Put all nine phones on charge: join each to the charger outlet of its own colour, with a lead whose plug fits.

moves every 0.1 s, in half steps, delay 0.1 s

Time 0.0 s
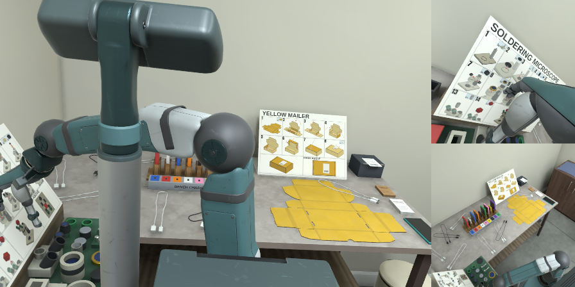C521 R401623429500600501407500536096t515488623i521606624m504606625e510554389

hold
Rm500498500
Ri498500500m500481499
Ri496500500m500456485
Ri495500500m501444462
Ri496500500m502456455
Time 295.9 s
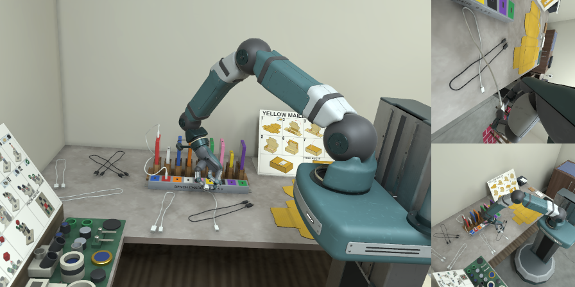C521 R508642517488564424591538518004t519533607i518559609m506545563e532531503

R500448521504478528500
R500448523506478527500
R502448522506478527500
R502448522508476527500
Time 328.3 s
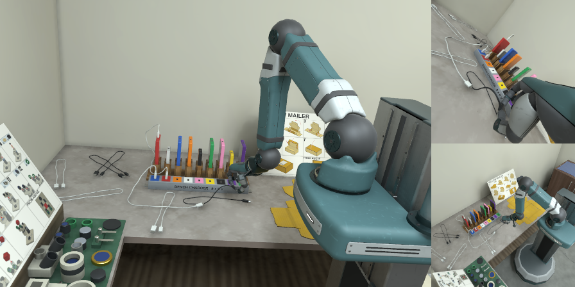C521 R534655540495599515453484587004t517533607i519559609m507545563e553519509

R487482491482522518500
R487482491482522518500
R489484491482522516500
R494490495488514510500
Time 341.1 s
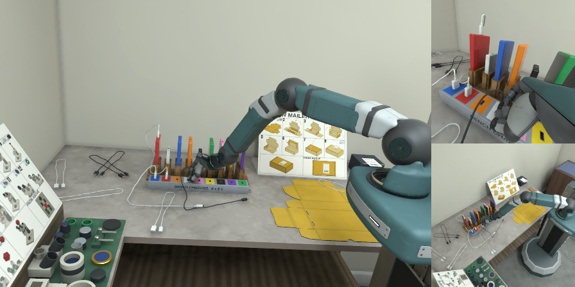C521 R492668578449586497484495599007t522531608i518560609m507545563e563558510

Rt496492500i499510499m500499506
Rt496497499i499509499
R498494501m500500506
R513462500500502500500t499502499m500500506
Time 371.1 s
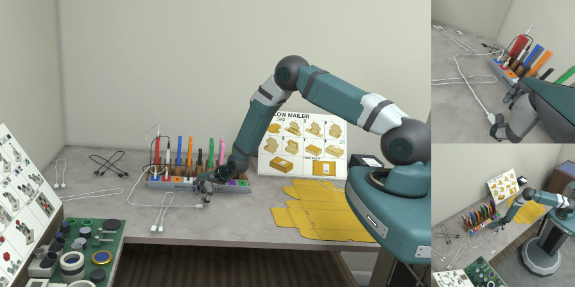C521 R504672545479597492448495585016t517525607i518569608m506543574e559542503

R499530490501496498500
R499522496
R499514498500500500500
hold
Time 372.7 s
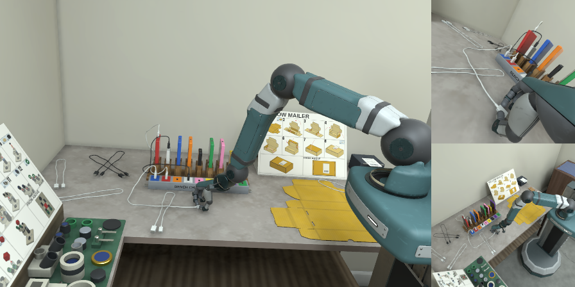C521 R503679542480598493445495583004t517531607i518558609m506543574e557548502

Rt501505498i501495497
Rm500500497
R500502500t500505498i501494498m500500497
R500506500m500500497
Rm500500497
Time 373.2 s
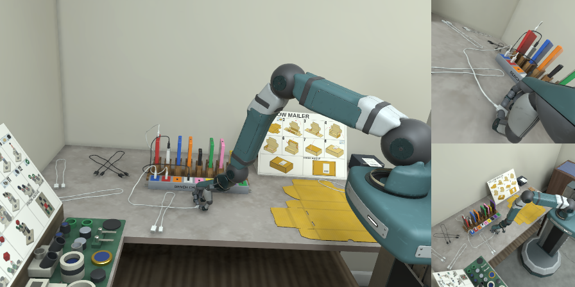C521 R503679542480598493445495583002t518533606i519557607m506543570e557548502

Rm500500497
hold
Rm500500497
hold
R500504500
Rt500503498i500496499m500501499
Rt500501499i500499499m500501500
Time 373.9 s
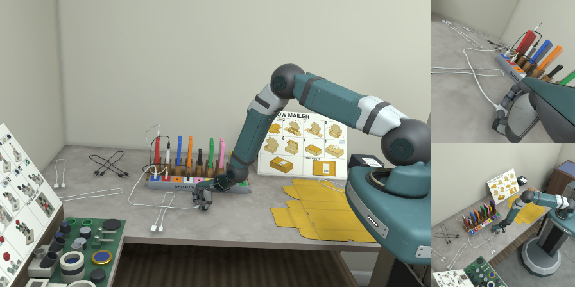C521 R503679542480598493445495583002t518533607i519557607m506543565e557548503

Rt500499500i500501500m500500501
Rt500496501i500503500
Rt500495500i500504500
hold
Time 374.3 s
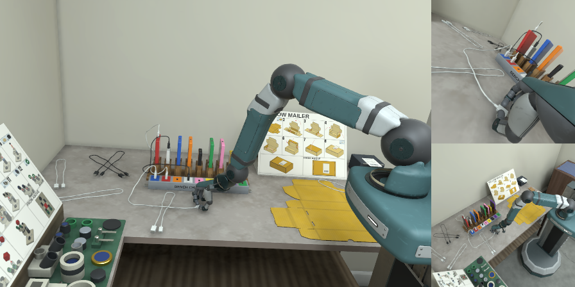C521 R503679542480598493445495583004t518532607i519558607m506544565e557548503

Rt500498500i500503500
hold
hold
R500496500t500501500
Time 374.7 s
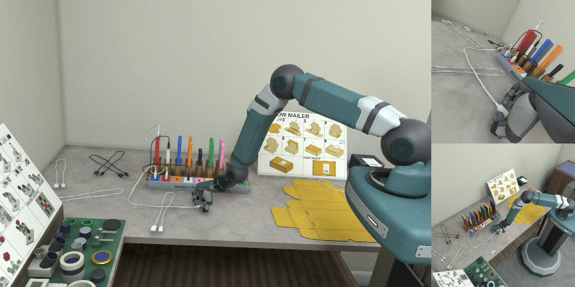C521 R503679542480598493445495583009t518528607i519562607m506544565e557548503

hold
Ri500501500m500500504
Rt500505500i500496501m500500509
hold
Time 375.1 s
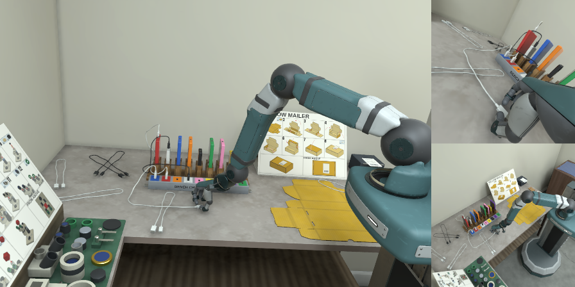C521 R503679542480598493445495583008t518529607i519563607m506543567e557548502

Ri500495500
Rt499503500i500494500
Rt499499499i500498499
Rt500502498i501497498m500500498
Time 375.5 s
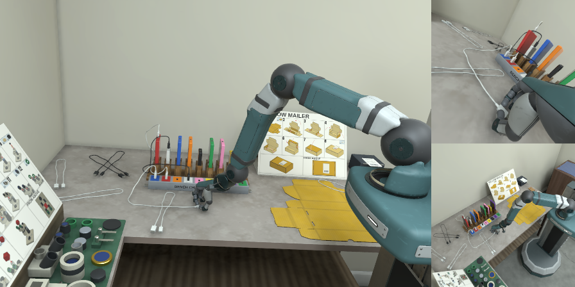C521 R503679542480598493445495583003t518533607i518558609m506544574e557548502

Rt501505496i501495496m500500497
Rt501505497i501496497
Rt501506498i501495498m500500497
R500502500m500500497
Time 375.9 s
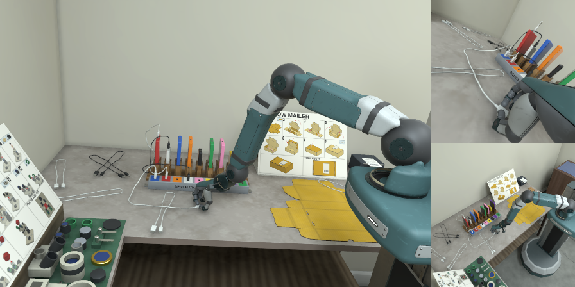C521 R503679542480598493445495583002t518533606i519558607m506544571e557548502

R500504500m500500497
Rm500500497
hold
Rm500500497
hold
R500504500499498498500m500500497
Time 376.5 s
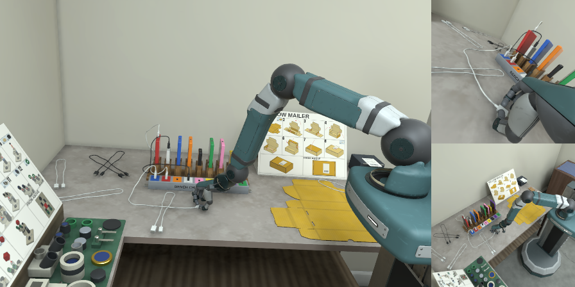C521 R504679542480598493445495583002t518534606i519558608m507544566e557548503

R499504498506490492500i500494497
R499504498511478486500t500506497m500501498
R498504499514474483500
R498504499514472483500t500506497m500501499
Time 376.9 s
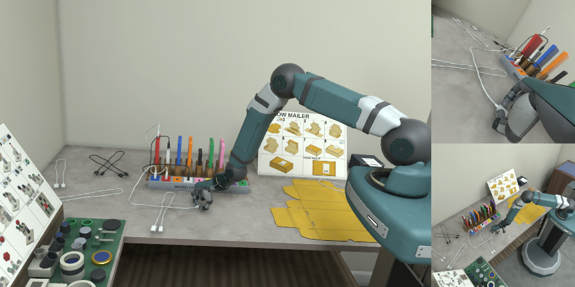C521 R504679543487599496436495577002t518534606i518557607m507544564e557547502

R499504498516472483500
R499504496516472485500
R499502496517472487500
R499502496517472487500
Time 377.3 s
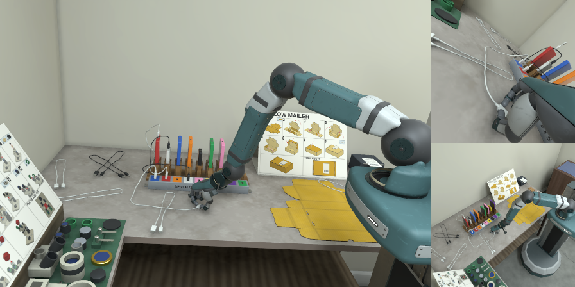C521 R504679543499600506421495562002t518534606i518557607m507545563e556547501

R499504496517472489500
R499504496520472490500
R499502498520472490500
R501502498520474490500
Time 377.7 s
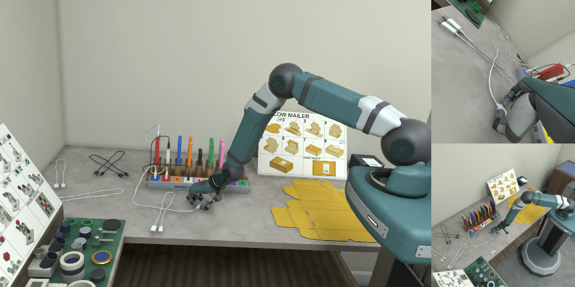C521 R504679543504598521410495543002t518534606i518558607m507545563e555547500

R501504498522474491500
R501504496522474491500
R499504496523474493500
R499504498526476495500
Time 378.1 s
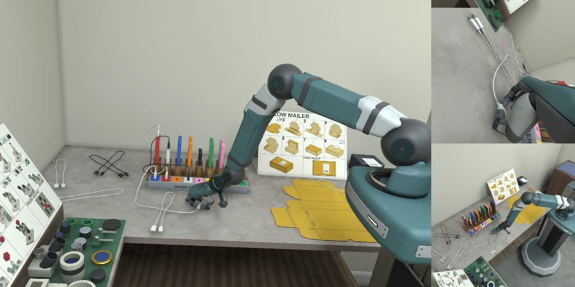C521 R504679543505593537403495524002t518534606i518558608m507545563e554548500

R501504498526476496500
R501504498526478496500
R501502498528478496500
R501504498529478498500
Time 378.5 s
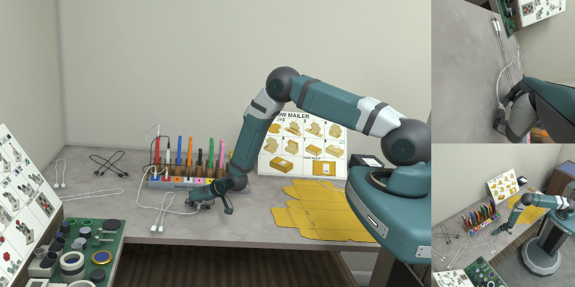C521 R503678543500583555400496506002t518534606i518558608m507545563e553549499

R501504498529480500500
R501504498532482501500
R502504499532484501500
R501504498530486502500
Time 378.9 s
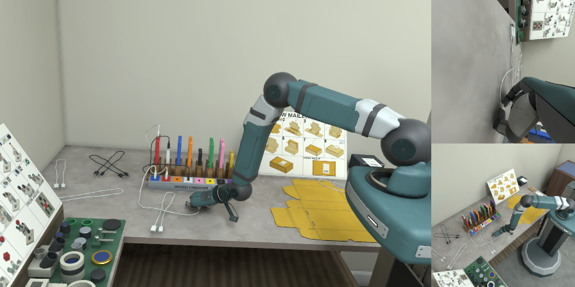C521 R503678543491569572400496491002t518534606i518558608m507545563e552553499

R501502498519492501500
hold
hold
R500502500t502508496i502491495
Rt503516491i504484490m500500502
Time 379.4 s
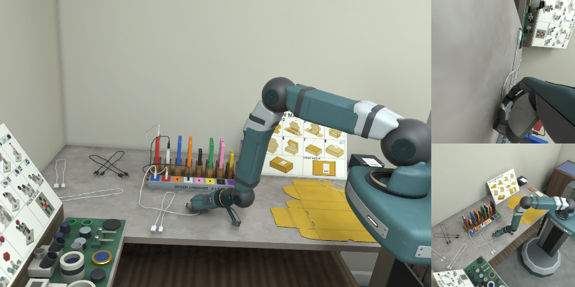C521 R503678543487561578401497486002t517534606i518558608m507545563e552557499

R500494500498500501500t504524484i506477483m500500501
R500484500496502499500t504525483i506476482
R499462502489506499500t504526482i506475481m500500499
R499444502481510499500t503527481
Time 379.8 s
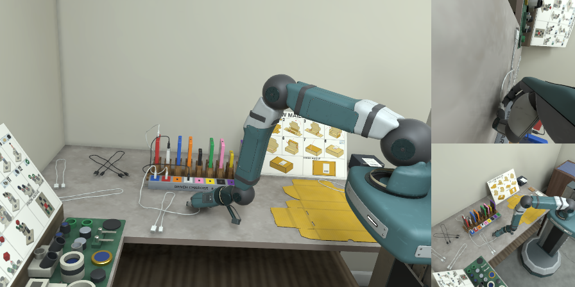C521 R503675543488563577401497487002t519534606i518557608m507545564e552555498

R499444502476514503500
R497452505473518508500
R493456512472522510500
R490458522474522510500
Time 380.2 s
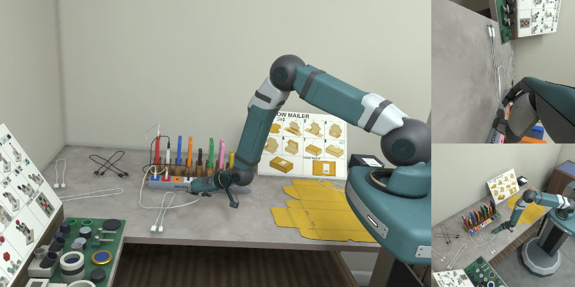C521 R503664544493576565400492499002t519534607i518557609m507545563e555541497

R484458532474522510500
R480460537473522508500
R478460538476522509500
R480460539476524509500
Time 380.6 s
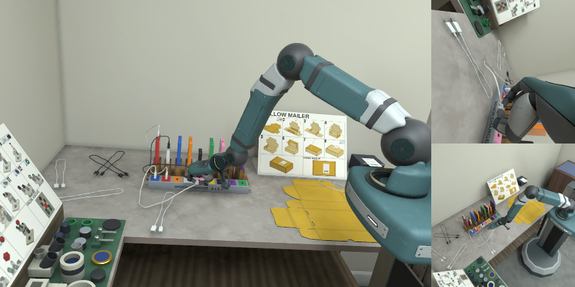C521 R499656550498587550403487519002t519534607i518557609m507545563e558533497

R480460539476524509500
R480460539478524509500
R480462539478524509500
R481462541478526509500
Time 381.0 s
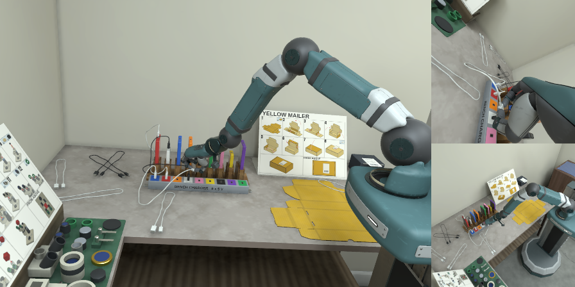C521 R495647558499594533409485539002t519534607i518557609m507545563e561529498

R483462541478526511500
R483462541478526511500
R483460541478526509500
R483462541479526508500
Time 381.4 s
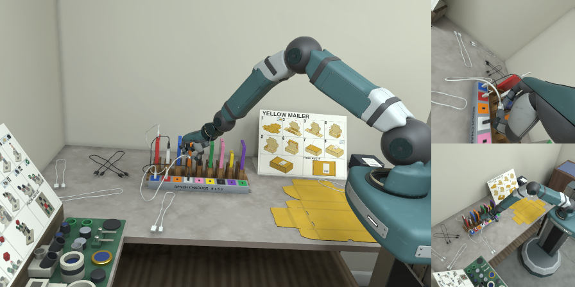C521 R491639566497599517420487559002t519534607i518557609m507545563e563529500

R485462542480526510500
R485464542480528510500
R489470541483528511500
R493478540485528513500
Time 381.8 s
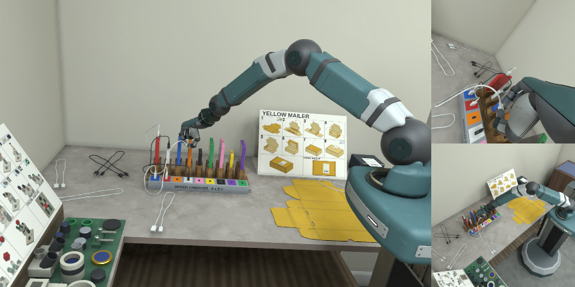C521 R487631575491600502435493575002t519534607i518557609m507545563e564531502

R496488537486528515500
R499496534489528518500
R504498534491528519500
R506500536491528519500
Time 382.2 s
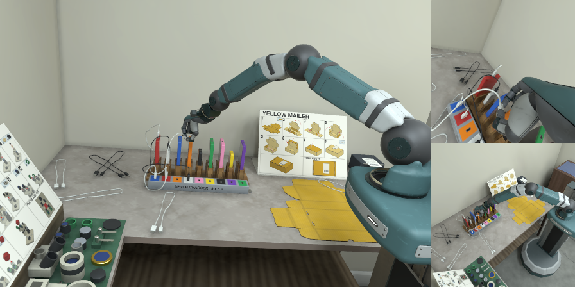C521 R486629583479598495453494588002t519534607i518557609m507545563e565534505

R506502534491528519500
R504500534491526519500
R506500534491526519500
R508500535490528522500
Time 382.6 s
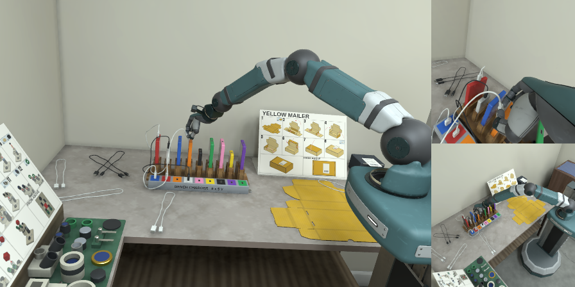C521 R487629590464593494473496596002t519534607i518557609m507545563e566538508

R508502535490528522500
R506502534490526522500
R506502534490526522500
R508500533491524519500
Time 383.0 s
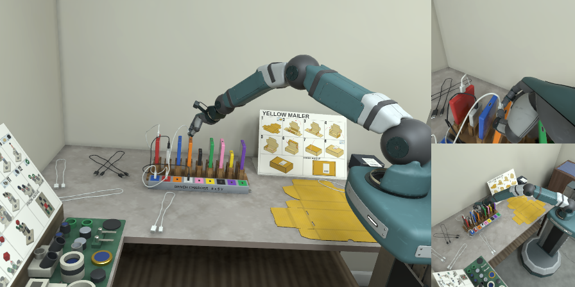C521 R487629597448585496494501600002t519534607i518557609m507545563e568542510

R506502521495514512500
hold
hold
hold
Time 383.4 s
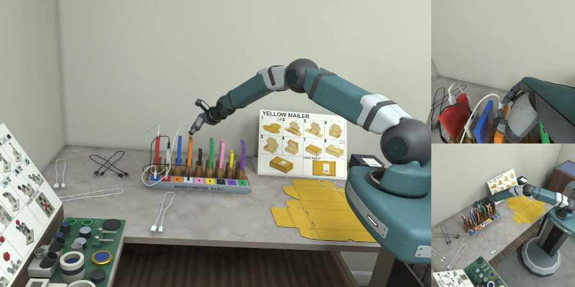C521 R488629601441581498503504600002t519534607i518557609m507545563e568544512

hold
R472500498499500504500t502525481i505476481
R446502495499502511500t502524483i505477483
R448504494501502510500i505478483
R464502498502500508500t502523484
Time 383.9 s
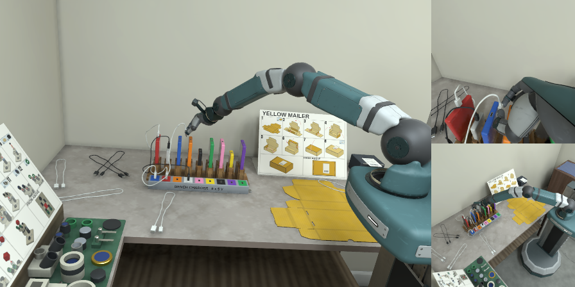C521 R482629601438579498503505600002t518534607i519557609m507545563e566549512

R483504499501500504500i505479484
R493508498t502522485
R498514499
R500514500
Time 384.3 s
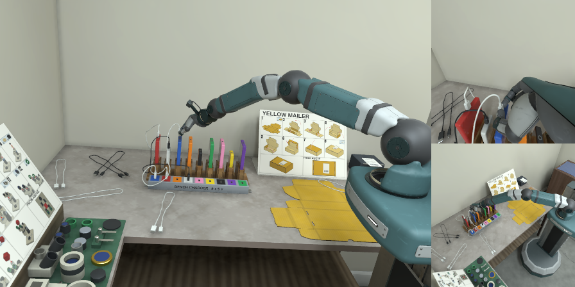C521 R477630601436577499503504600002t518534607i518557609m507545563e564553511

hold
hold
R500502500
Ri505479485
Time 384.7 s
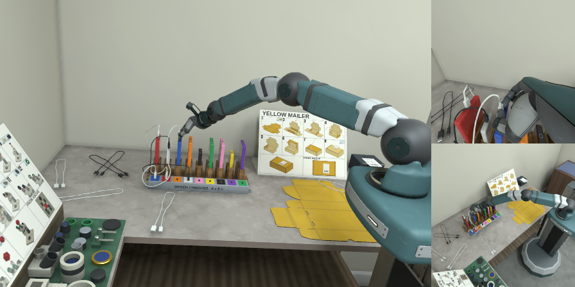C521 R477632601436576499503504600002t518534607i518557609m507545563e564555511

hold
R500504500
R500508500
hold
hold
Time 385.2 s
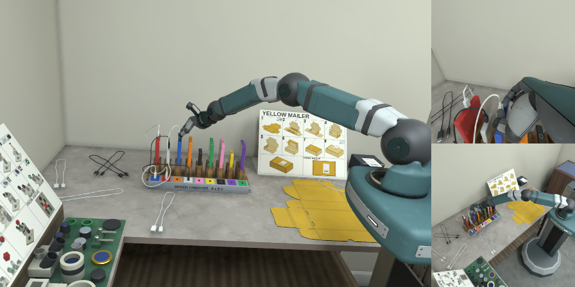C521 R477632601435576499503504600002t519534607i518557609m507545563e564555511

R502506499
R504506499
R506506498
R506506498
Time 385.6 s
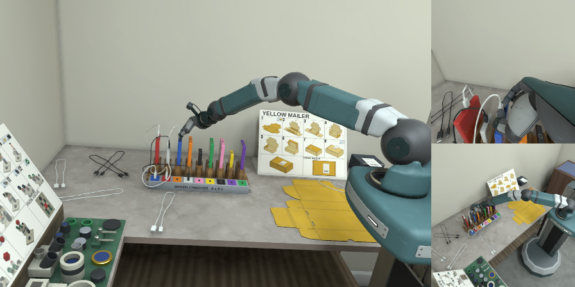C521 R478632601435576499503504600002t519534607i518557609m507545563e564554511

R506506498
R506506500498502501500
R506504500
R506504500500500500500
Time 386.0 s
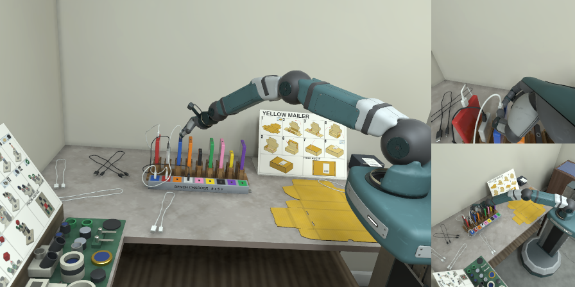C521 R479632601435576499504504600002t519534607i518557609m507545563e565553511

R504504501501498496500
R502504501502494493500
R501506502506492492500
R501506502508492493500
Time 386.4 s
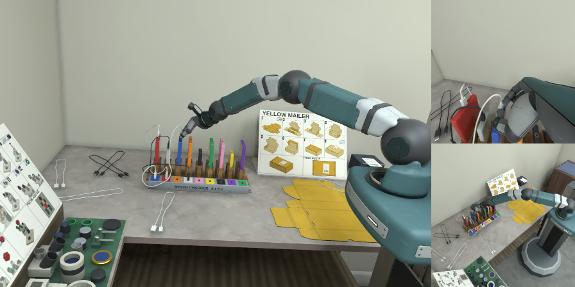C521 R479632601437578499502503600002t520534607i518557609m507545563e565553512

R501506502510494497500
R502506501508496498500t500521486
R502506499504498499500
R501508496
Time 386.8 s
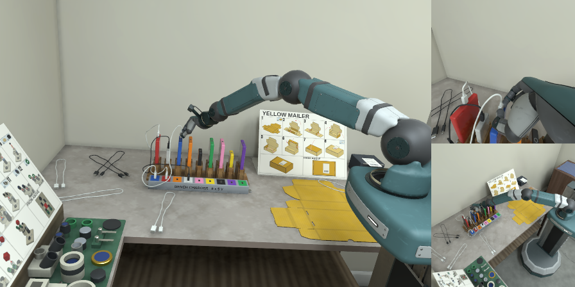C521 R479632601439579501497497600002t520534607i518557609m507545563e565553512

hold
R502508499
hold
hold
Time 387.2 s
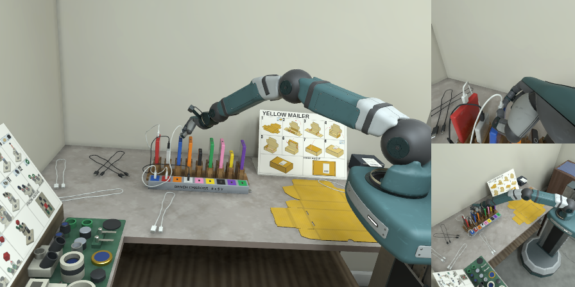C521 R479632601439579501497496600002t520534607i518557609m507545563e565552511

R500506500501498496500t501525482i506476480
R496506501500494492500t501526481i506475479
R494508500499494490500
R496508499502494491500
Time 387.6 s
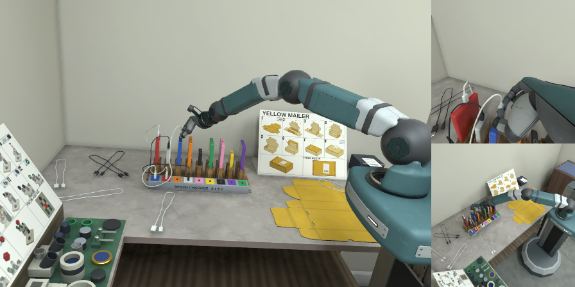C521 R479632601441581500495496600002t520534607i518557609m507545563e565553512

R498510499502494491500
R497512497500494494500
R499516496498500501500
R499518498498506507500
